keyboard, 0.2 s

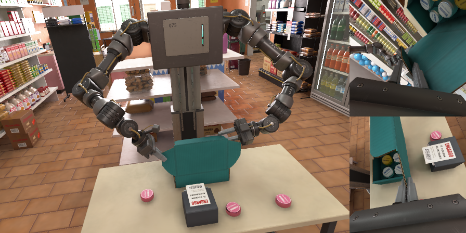R -92 560 793, 60 80 9, 15 1 -99, 2. L 167 516 859, -98 13 -12, 17 54 -83, 25. Base. Camera 736, -3 42 91, 100 8 0

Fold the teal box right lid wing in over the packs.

R> x2 L> f2 s1 k4 e1 x1
